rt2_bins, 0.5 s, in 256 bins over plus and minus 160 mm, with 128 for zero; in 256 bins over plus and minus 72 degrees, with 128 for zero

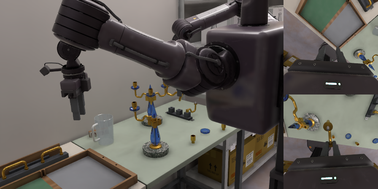R 459 -166 242, 0 0 -100, 25 -97 0, 12. L 435 359 312, 0 -1 -100, 61 -79 1, 35. Base. Camera -337 789 638, 71 -64 -30, -68 -73 -6

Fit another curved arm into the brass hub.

0 129 147 134 125 126 150 237 128 127 128 128 128 128 173 128 128 128
